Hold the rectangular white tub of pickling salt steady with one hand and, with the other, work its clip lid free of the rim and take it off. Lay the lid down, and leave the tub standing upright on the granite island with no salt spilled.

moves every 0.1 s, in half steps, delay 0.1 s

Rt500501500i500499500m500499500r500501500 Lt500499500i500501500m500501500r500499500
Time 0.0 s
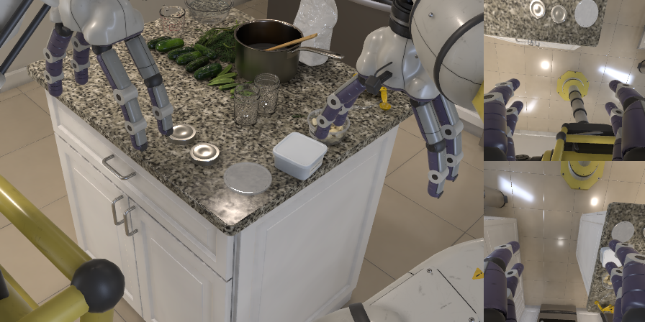C539 R568654451500600500425500566202t529383735i529616735m471616735r471384735e572589334 L443641461500600500575500434202t529617735i529383735m471383735r471617735e344578523

R500504506499504504500t500512500i500488500m500488500r500512500 L510506506t500488500i500512500m500512500r500488500
R500512513499512510500 L527512515
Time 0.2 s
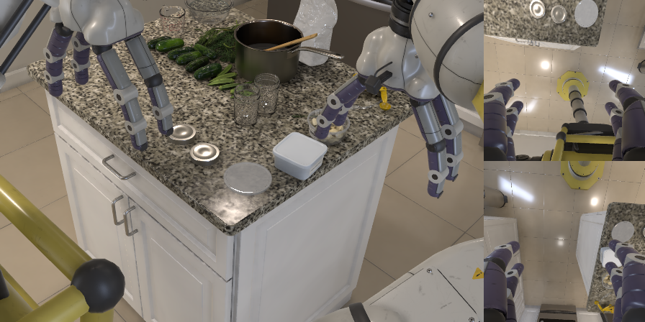C539 R568654451499600500425499567200t529387735i529613735m471613735r471387735e572589335 L444642461500600500575500434201t529613735i529387735m471387735r471613735e345579523

R500522524497518519500t500510499i500489499m500489499r500511499 L547522528t500490500i500511500m500511500r500489500
R501528530498524524500t500506499i500490499m500490499r500510499 L564528536500498500500t500494500i500511500m500511500r500489500
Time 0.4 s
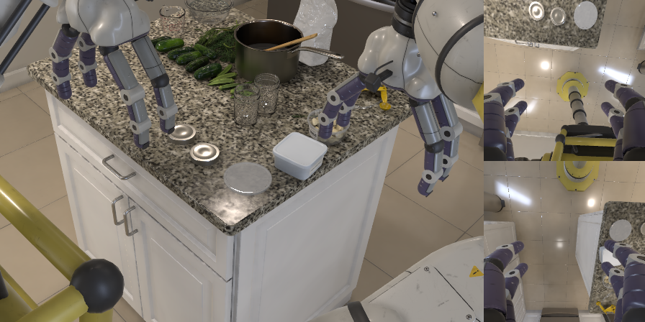C539 R567656453495600500429497570184t529395735i529605735m471605735r471395735e572590336 L447643463500600500575500434185t529605735i529395735m471395735r471605735e346579523

R500530534498526527500t500505500i500489500m500489500r500511500 L569530539t500495500i500511500m500511500r500489500e546512502
R498532536498528527500t500506500i500488500m500488500r500512500 L572530539501498498500t500494500i500511500m500511500r500489500e544510501
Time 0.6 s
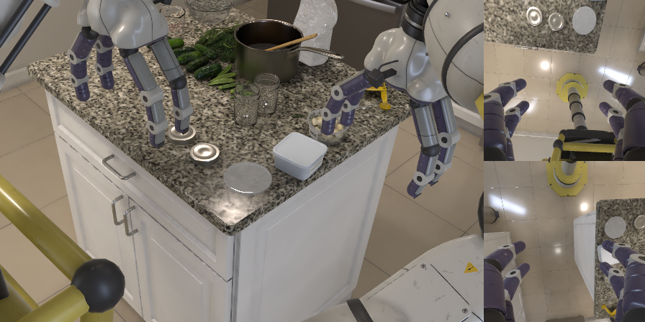C539 R567659457483599499439490578172t529399734i529597734m471597734r471403734e573596341 L456647468499600499576500435172t529601735i529403735m471403735r471597735e354582524

R497530534498528527500t500508500i500488500m500488500r500512500 L571530537t500493500i500511500m500511500r500489500e544512501
R500532534501528527500t500508500i500488500m500488500r500512500 L573532541t500492500i500511500m500511500r500489500e543516503
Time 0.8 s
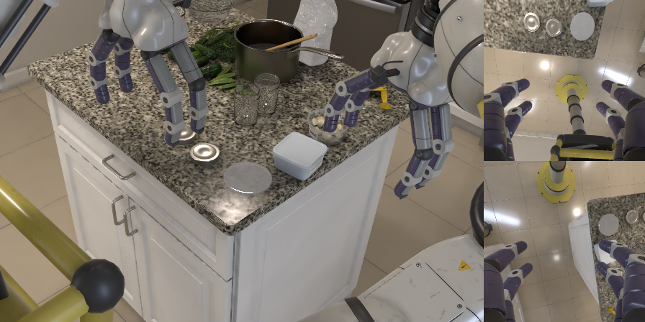C539 R566662460475597500446486583163t529402734i529591735m471591735r471409735e573598344 L461649471498600499576501435164t529598735i529408735m471408735r471592735e357582524

R498532533501528527500t500508500i500488500m500488500r500512500 L571530540501498496500t500492500i500511500m500511500r500489500e541516501
R498530533501528527500t500508500i500495500m500495500r500505500 L572528539t500492500i500511500m500511500r500489500
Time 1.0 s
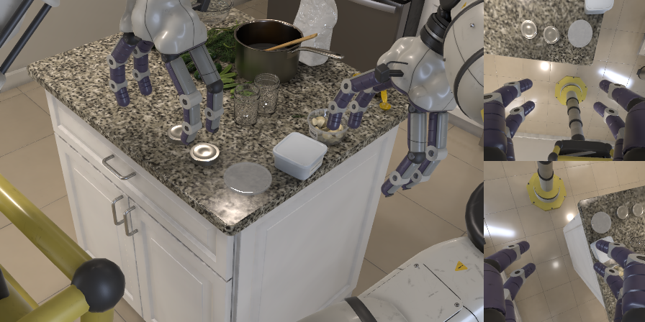C539 R566665463466594502456482588150t529408734i529584734m471584734r471416734e574602346 L469653476498600499576501435152t529592735i529415735m471415735r471585735e362584524

R498530533499528526500t500509500i500496500m500496500r500504500 L571530540504498495500t500491500i500504500m500504500r500496500
R498534533499528526500t500510500r500502500 L573532541504498495500t500491500i500504500m500504500r500495500
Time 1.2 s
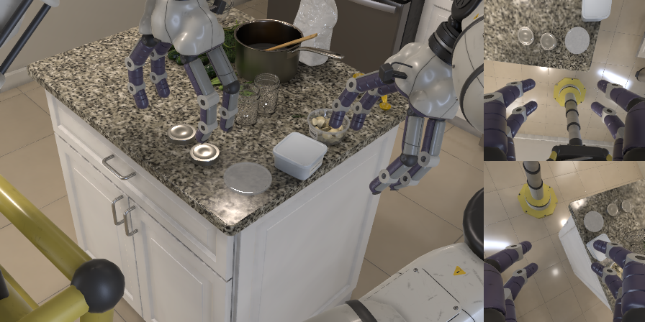C539 R565668467457590505468479592141t529413734i529580734m471580734r471420734e575607348 L476655479498600499576500436140t529587735i529421735m471421735r471579735e368586524

R498534533499528528500t500501500i500493500m500493500r500507500 L573532541t500491500i500503500m500503500r500496500
R498532533499528528500t500509501i500480500m500480500r500520500 L572530539t500502500i500502500m500502500r500498500e543514493
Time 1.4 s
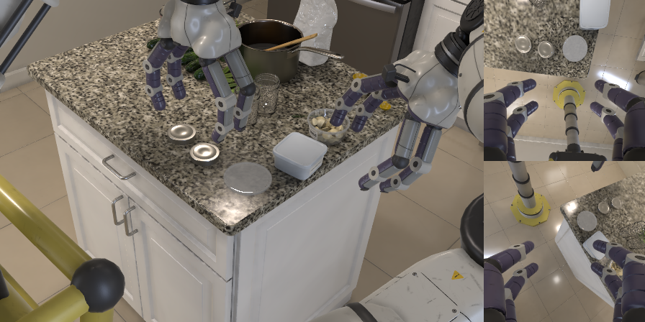C539 R564671471450586509479478595134t529419734i529579734m471579734r471422734e576612350 L484659484498600499577501436133t529581735i529422735m471422735r471578735e373589524

R497532531501528527500t500503500i500494500m500494500r500505500 L571530540504498495500t500495500i500514500m500514500r500487500
R498532530501528527500i500506500m500506500r500494500 L571530540504496495500t500496500i500502500m500502500r500499500
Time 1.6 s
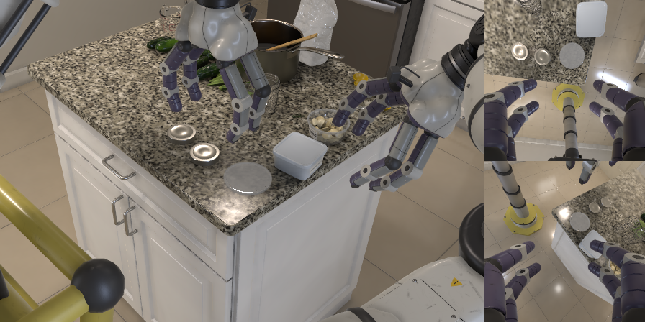C539 R564674475442581513492478597120t529422735i529567735m471567734r471433734e577617351 L491662488498600499577501436131t529581735i529424735m471424735r471576735e379591523

R498532530501530527500 L572530539i500499500
R497532531499530528500 L574530540
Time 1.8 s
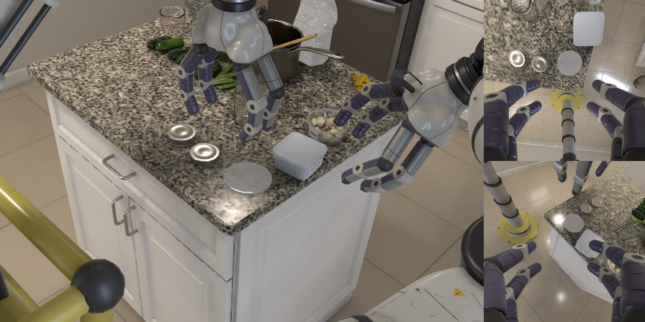C539 R563678479435573520507479598127t529423734i529575735m471575735r471425735e579625351 L501666493498600499578501437122t529576735i529428735m471428735r471572735e388594521

R495534530501530530500 L574530540
R497534531502530528500e521536470 L573530541504498495500e551520483
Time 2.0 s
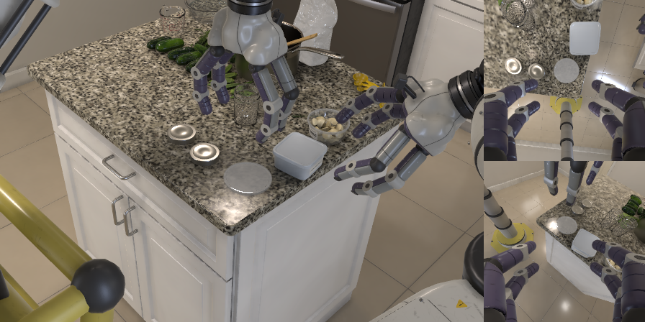C539 R563680482432569524516481597129t529422734i529577735m471577735r471423734e580627350 L506668496498600499578501437124t529576735i529426735m471426735r471574735e391596520

R497534531501530527500e515508471 L573532541m500499500e551518481
R494530532501530527500e509490474 L571530540504498495500e554520478
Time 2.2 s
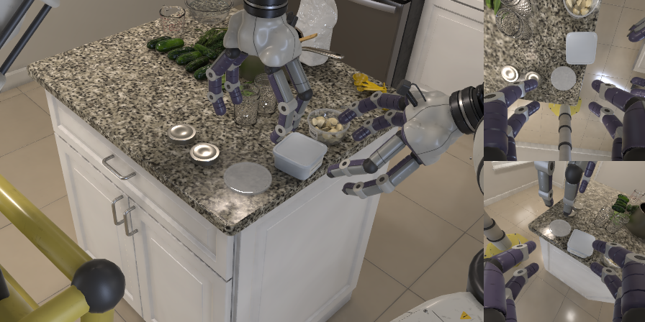C539 R562683485428562532528484595130t529422734i529578734m471578734r471422734e582631348 L514672501498600499578501438124t529576735i529425735m471426735r471574735e397598518

R492530530501530527500e509488474 L571530540504498495500e555524476
R496534529501530527500e509490474 L574530540504498495500e558528473
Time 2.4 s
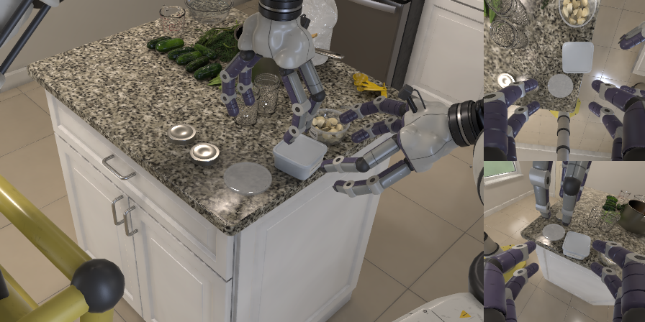C539 R561686489426555539539488591130t529422734i529578734m471578734r471422734e582631347 L521675505498600498579501438124t529576735i529425735m471426735r471574735e404601516

R498532527499528526500e510494477 L569530536504498495500e556526472
R499526523500526521500e510498477 L559524533
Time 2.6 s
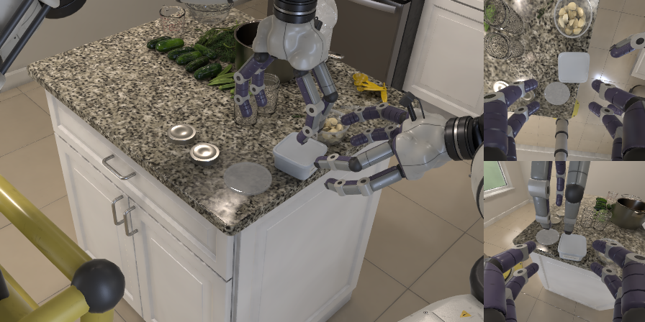C539 R561689493425547546549493587130t529422734i529578734m471578734r471422734e583630346 L529678509498600498579500439124t529575735i529425735m471426735r471574735e411605513

R496520517500520516500e509502481 L546518526
R496514510499514510500e506498484 L532512517
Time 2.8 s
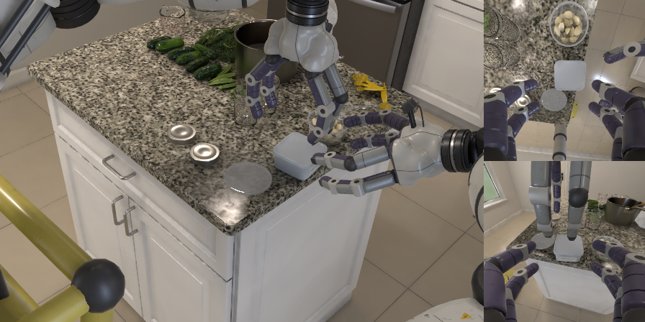C539 R560692496426541553557499582130t529422734i529578734m471578734r471422734e584630344 L535681512498600498579500439124t529575735i529425735m471426735r471574735e419609508

R498508506500508506500e503498487 L519508511
R499502502502504501500
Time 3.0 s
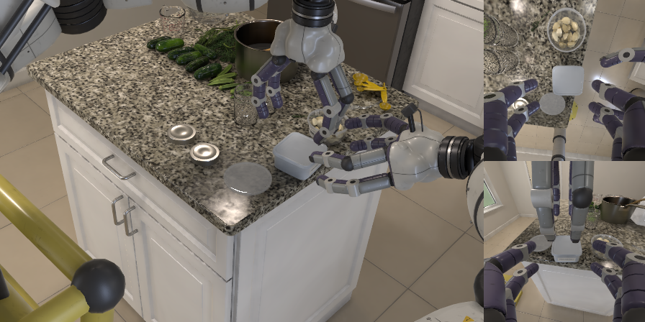C539 R560693497426539555560501580130t529422734i529578734m471578734r471422734e584630343 L537682513499600498579500439124t529575735i529425735m471426735r471574735e421609507

hold
hold
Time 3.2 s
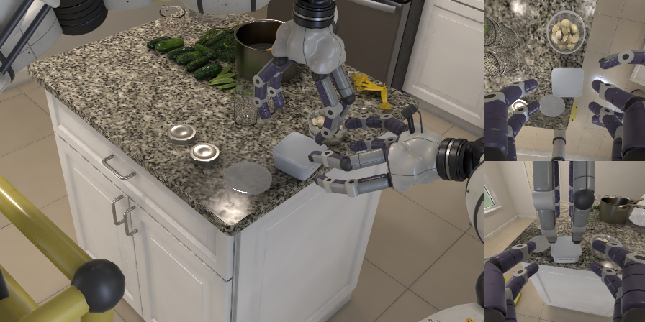C539 R560693497426539556560500580130t529422734i529578734m471578734r471422734e584630342 L538682514499600499579500439124t529575735i529425735m471426735r471574735e421610506

R499502502 L501502498
R485512514 L504520501
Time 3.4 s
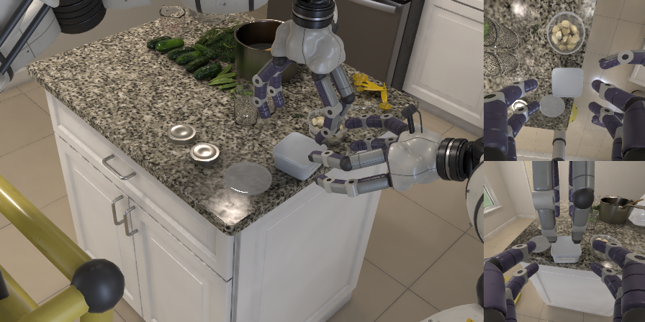C539 R560693497427539556561500580130t529422734i529578734m471578734r471422734e584630342 L538682514500600500579500439124t529575735i529425735m471426735r471574735e420609507

R470524529 L507542501
R452536543 L507566501
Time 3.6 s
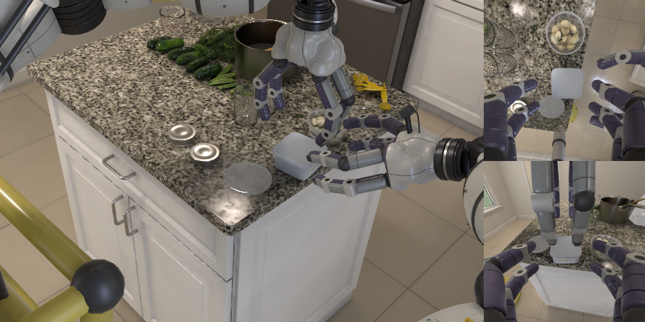C539 R557695499427539556560500580130t529422734i529578734m471578734r471422734e584632345 L538686514500600500579500439124t529575735i529425735m471426735r471574735e421611507

R444540547 L508576499
R448534542 L507568498
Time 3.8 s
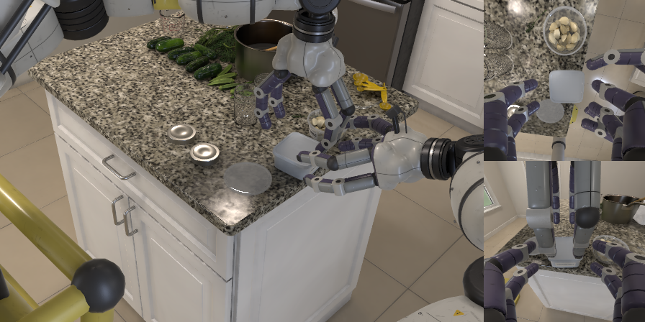C539 R553698503426539555560500580130t529422734i529578734m471578734r471422734e583633347 L539692514500600500579500439124t529575735i529425735m471426735r471574735e421613508

R460526531 L504552498
R475518520 L503534497
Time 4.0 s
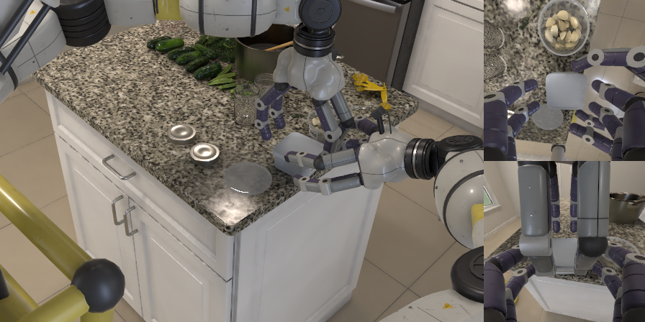C539 R548702508426539555560500580130t529422734i529578734m471578734r471422734e581635351 L540699514499600500579500439124t529575735i529425735m471426735r471574735e422617508

R481512513 L501524498
R491506508 L502510501
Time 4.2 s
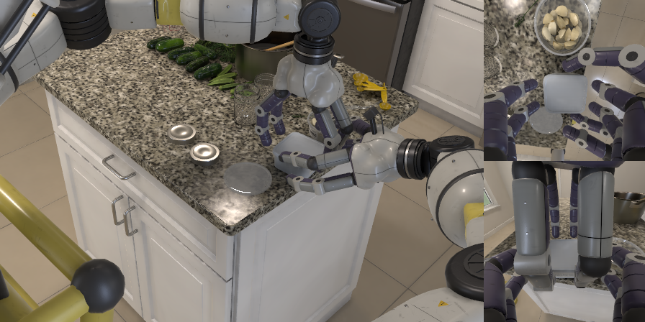C539 R545704510426539555560500580130t529422734i529578734m471578734r471422734e580636353 L540703513500600500579500439124t529575735i529425735m471426735r471574735e422619509

L500504500
hold
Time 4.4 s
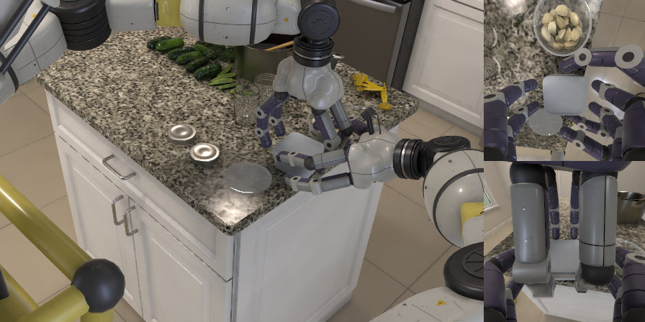C539 R544704510427539556560500580130t529422734i529578734m471578734r471422734e580637354 L540703514500600500579500439124t529575735i529425735m471426735r471574735e422620509

hold
Rm500485500r500515500
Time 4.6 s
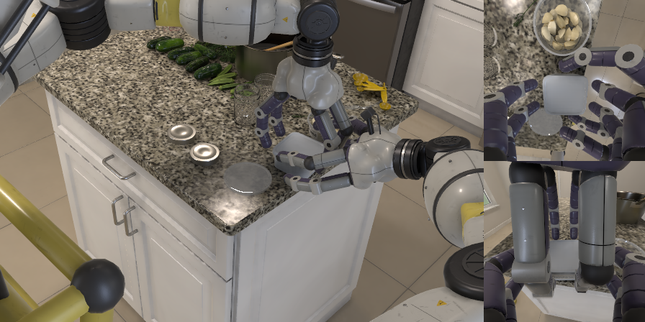C539 R544704510427539556560500580130t529422734i529578734m471578734r471422734e580637354 L540703513500600500579500439124t529575735i529425735m471426735r471574735e422620510

hold
Rm500485500r500515500
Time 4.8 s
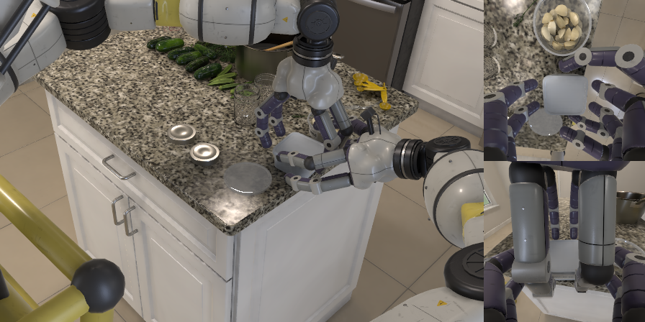C539 R544704510427539556560500580129t529423734i529578734m471567735r471433734e580637353 L540703513500600500579500439124t529575735i529425735m471426735r471574735e422620510

Rm500487500r500513500
Rm500488500r500512500
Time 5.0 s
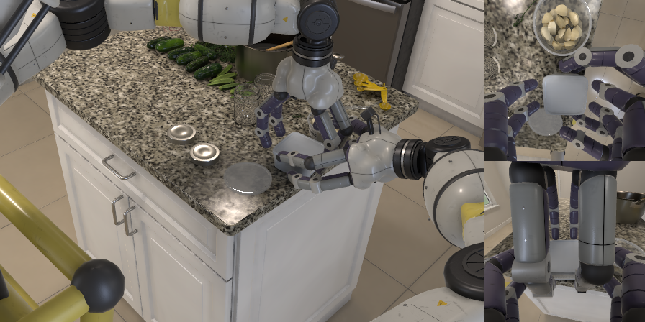C539 R544704510427539556560500580130t529423734i529578734m471562735r471438734e580637353 L540703513500600500579500439124t529575735i529425735m471426735r471574735e422620510

Rm500489500r500511500
Rm500488500r500512500
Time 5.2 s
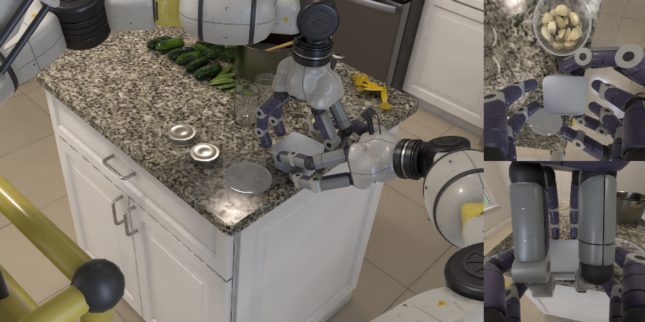C539 R544704510427539556561500580130t529422734i529578734m471558735r471443735e580637353 L540703513500600500579500439124t529575735i529425735m471426735r471574735e422620510

Rm500487499
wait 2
L500502500t500496500i500504500m500505500r500495500
L500504500
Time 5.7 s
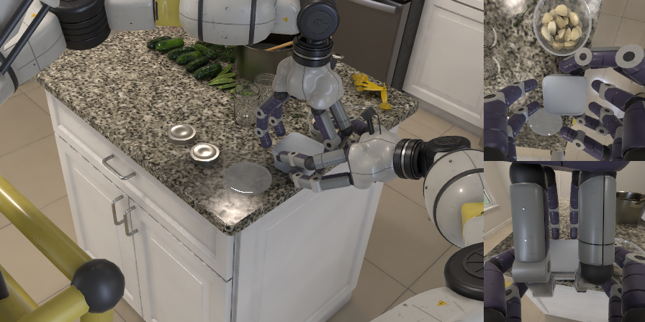C539 R544704510427539556560500580130t529422734i529578734m471557735r471443736e580636353 L540703513500600500579500439124t529575735i529425735m471426735r471574735e422620510

Lt500496500i500505500
Lt500496500i500505500m500505500r500495500
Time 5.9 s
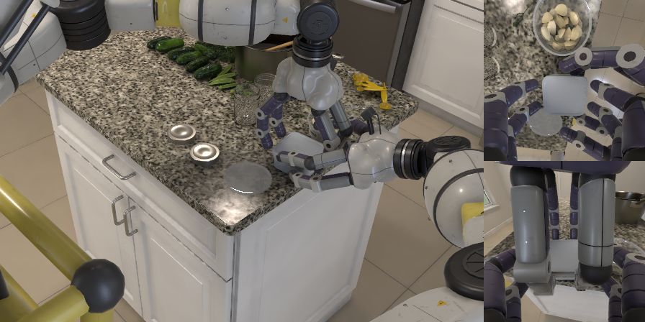C539 R544704510427539556560500580130t529422734i529578734m471557735r471443736e580636353 L540704513500600500579500439118t529572735i529428735m471430735r471570735e422620510

Lt500496500i500505500m500505500r500495500
Lt500496500i500505500m500505500r500495500
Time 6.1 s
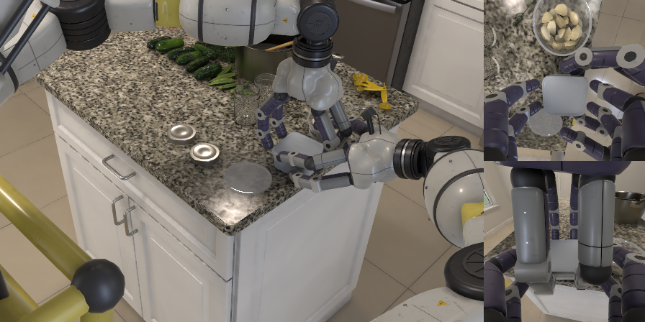C539 R544704510427539556560500580130t529422734i529578734m471557735r471443736e580636353 L540704513500600500579500439113t529570735i529431735m471432735r471568735e422620510

Lt500496500i500505500m500505500r500495500
Lt500495500i500505500m500505500r500495500
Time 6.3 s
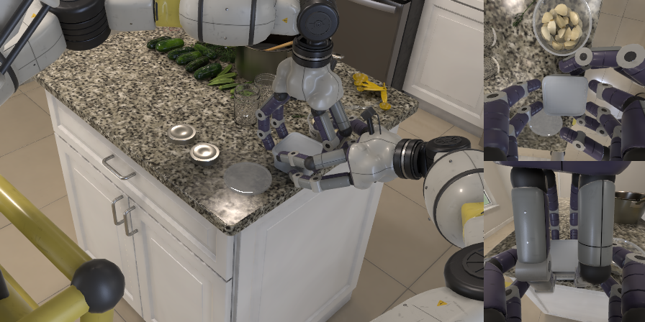C539 R544704510427539556560500580130t529422734i529578734m471557735r471443736e580636353 L540704513500600500579500439106t529567735i529435735m471435735r471565735e422620510

Lt500495500i500505500m500505500r500500499
Lt500495500i500505500m500500499r500501500
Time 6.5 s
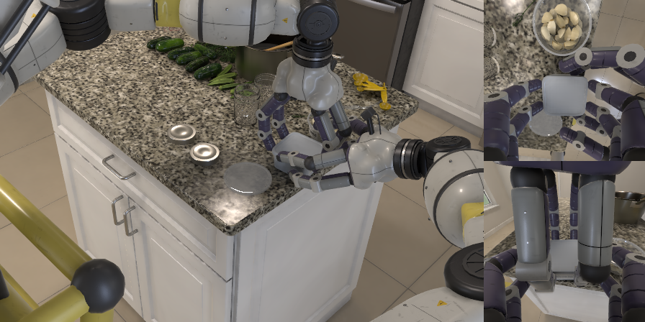C539 R544704510427539556560500580130t529422734i529578734m471557735r471443736e580636353 L540704513500600500579500439101t529564735i529437735m471437735r471565734e422620510

Lt500498499m500504499r500496499
Lt500489498i500515498m500516498r500482498
Lt500481497i500527495m500528496r500472496
Lt500478497i500532494m500532495r500468495
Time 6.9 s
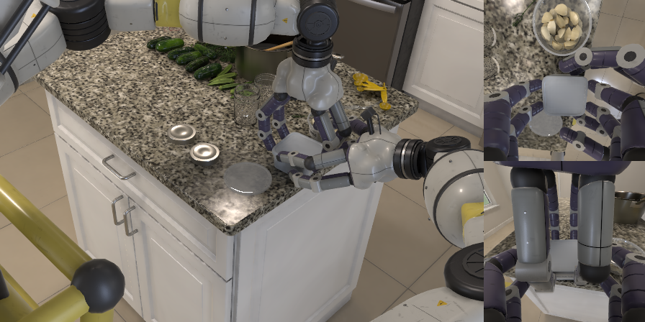C539 R544704510427539556560500580130t529422734i529578734m471557735r471443736e580636353 L540704513500600500579500439098t530563734i529439735m471438734r471563734e422620510

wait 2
L500496500
L500492500
L500490500
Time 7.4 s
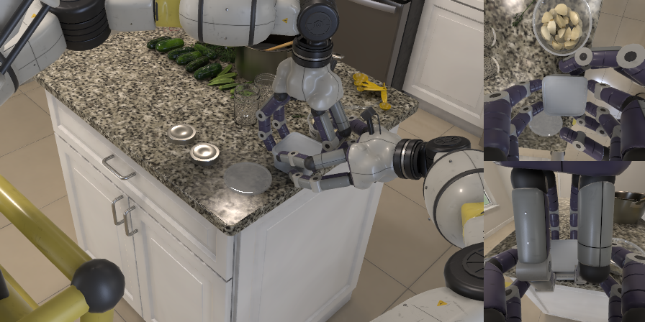C539 R544704510427539556560500580130t529422734i529578734m471557735r471443736e580636353 L540704513500600500579500439097t530562734i529440734m471439734r471563734e422620510

L500486500
L500484500
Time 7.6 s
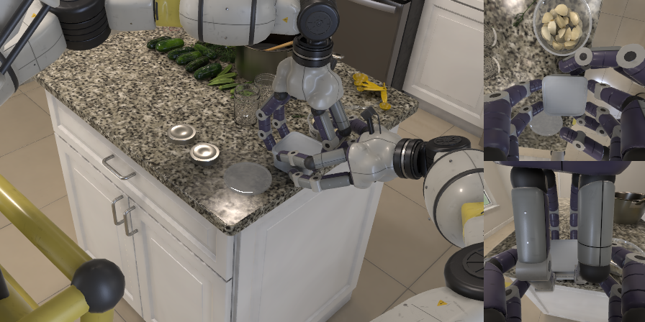C539 R544704510427539556560500580130t529422734i529578734m471557735r471443736e580636353 L540703513500600500579500439097t530562734i529440734m471439734r471563734e422619510

R500504500 L500482500
L500484500
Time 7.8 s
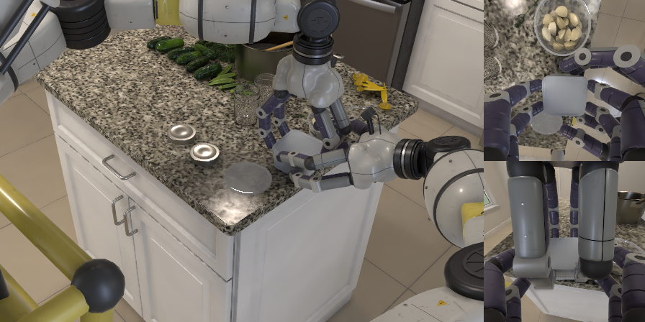C539 R544704510427539556560500580130t529422734i529578734m471557735r471443736e580637353 L540701513500600500579500439097t530562734i529440734m471439734r471563734e422619509

L499480502
L495466503
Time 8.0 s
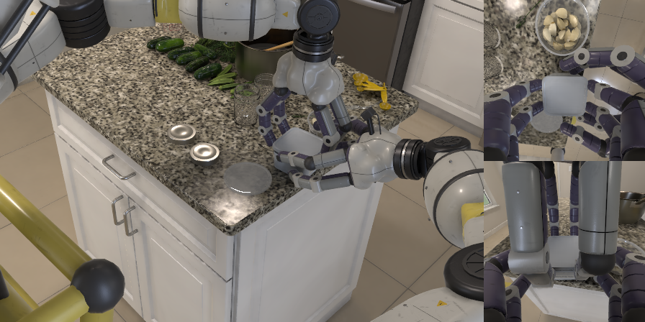C539 R544704510427539556560500580130t529422734i529578734m471557735r471443736e580637354 L540699513500600500579500439097t530562734i529440734m471439734r471563734e422618509

L492452506
L492442506
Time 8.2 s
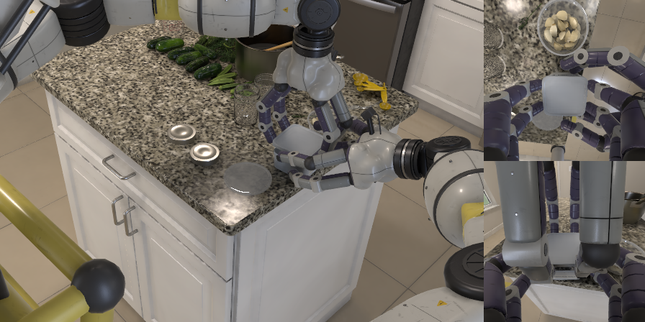C539 R544704510427539556560500580130t529422734i529578734m471557735r471443736e580637354 L539695514500600500579500439097t530562734i529440734m471439734r471563734e421615509

L493440505
L495446503
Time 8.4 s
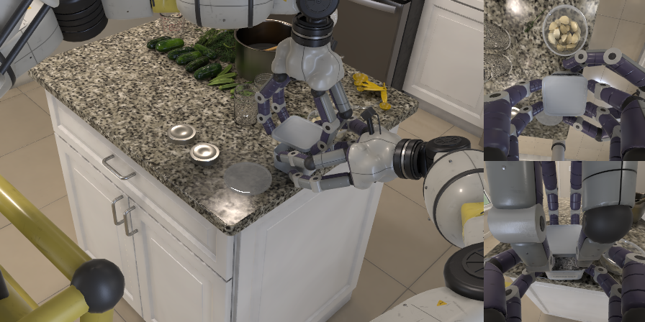C539 R544704510427539556560500580130t529422734i529578734m471557735r471443736e580637354 L539691514501600500579500439097t530562734i529440734m471439734r471563734e421614509

L497460503e503476487
L499480502
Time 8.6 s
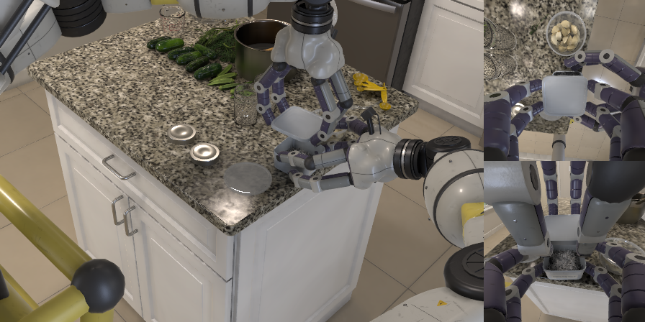C539 R544704510427539556560500580130t529422734i529578734m471557735r471443736e580637354 L538684515501600500579499439097t530562734i529440734m471439734r471563734e420611508

hold
hold
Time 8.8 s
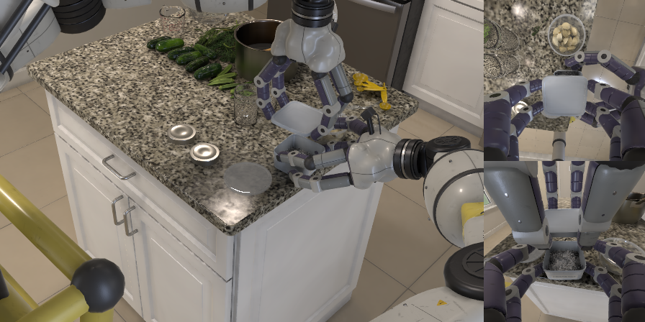C539 R544704510427539556560500580130t529422734i529578734m471557735r471443736e580637354 L538681515500600500579500439097t530562734i529440734m471439734r471563734e420609507

hold
Rm500491499r500509499 L477500512
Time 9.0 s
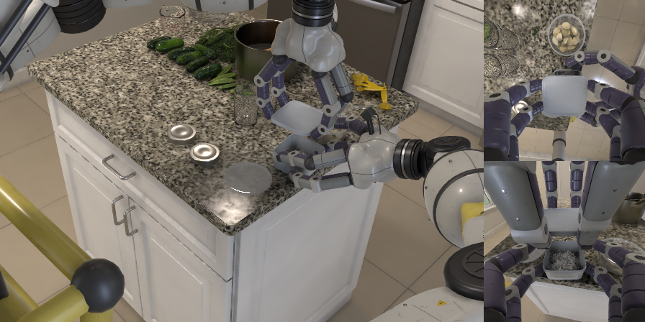C539 R544704510427539556560500580130t529422734i529578734m471557735r471443736e580636354 L538682515500600500579500439097t530562734i529440734m471439734r471563734e420609507

Rm500497500r500503500 L448500524
Rt500499500i500501500m500501500r500499500 L419498539
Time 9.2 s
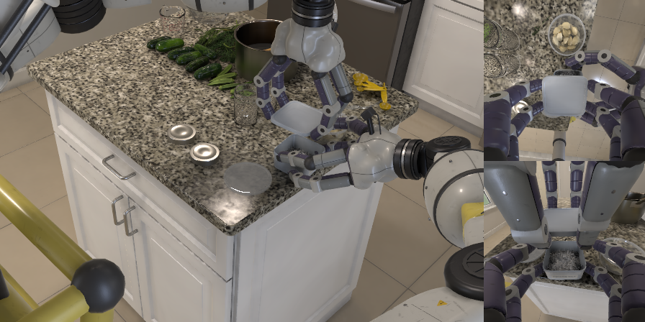C539 R544704510427539556560500580130t529422734i529578734m471557735r471443736e580636354 L537682515500600500579500439097t530562734i529440734m471439734r471563734e419609508

Rt500496500i500504500m500503500r500497500 L408498542
Rt500494500i500506500m500505500r500495500 L400498546
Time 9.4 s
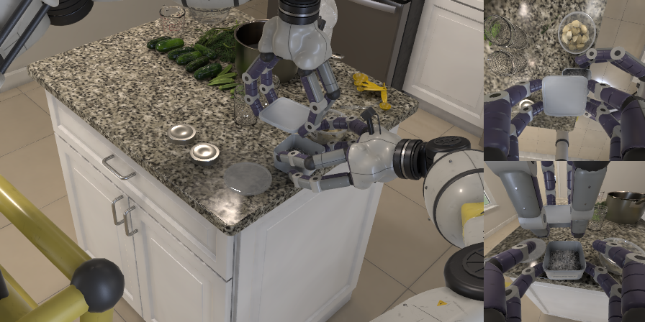C539 R544704510427539556561500580130t529422734i529578734m471558736r471442736e580636353 L529682519500600501579501439097t530562734i529440734m471439734r471563734e411608514

Rt500496500m500519499r500480499 L399498547
Rt500502500i500499500m500519499r500481499 L396500547e403494548
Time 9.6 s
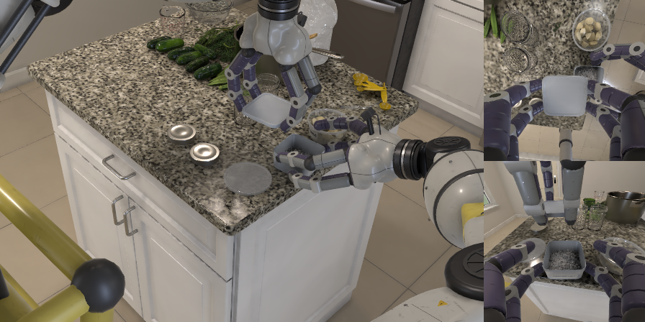C539 R544704510427539556561500579136t529419734i529581735m471560736r471440736e580636353 L519682524501600502579500439097t530562734i529440734m471439734r471563734e400607521

R501498498500500500500t500505500i500495500m500514499r500486499 L398500544
R509494492r500496499 L397500546
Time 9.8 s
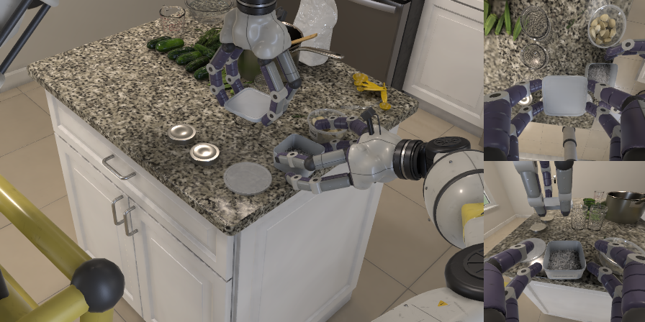C539 R544704510427539556561500579139t529418734i529583735m471573735r471426735e580636353 L508682528502600502579500439097t530562734i529440734m471439734r471563734e389606526

R522484484m500501500 L400498546
R542472470 L399500547
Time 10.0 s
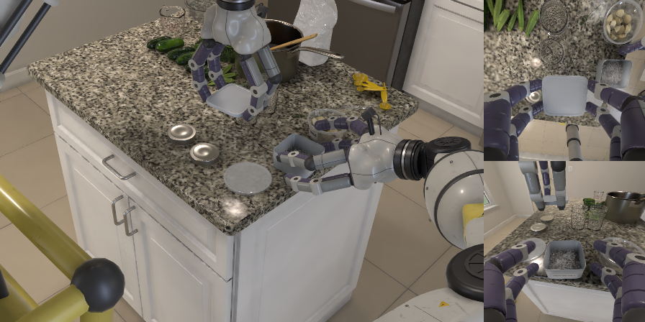C539 R545704509427539556561500579132t529422734i529579735m471578735r471422735e581636352 L498682533502600501579499439097t530562734i529440734m471439734r471563734e379606530

R555460458 L397500546e409502522
R562450453 L397500546
